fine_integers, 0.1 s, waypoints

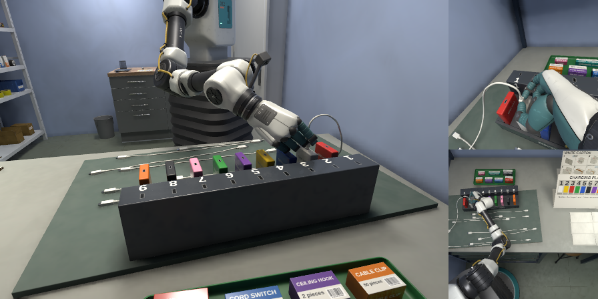R 612 -390 135, 42 62 -66, 85 -53 4, 1, tips 19 35 107, 19 57 108, 7 45 63, -11 43 56, -22 41 51. Base. Camera 813 -919 347, -59 71 -39, 77 63 -2
61156,-39049,13512,-22340,-12632,-10477,95,1859,3485,10700,1864,5703,10837,661,4457,6258,-1052,4292,5607,-2191,4141,5078,0,0,0

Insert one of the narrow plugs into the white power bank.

61152,-39014,13434,-22374,-12637,-10491,0,2060,5957,8911,2342,3520,9230,659,4459,6249,-979,4290,5683,-2151,4109,5146,2,2,3
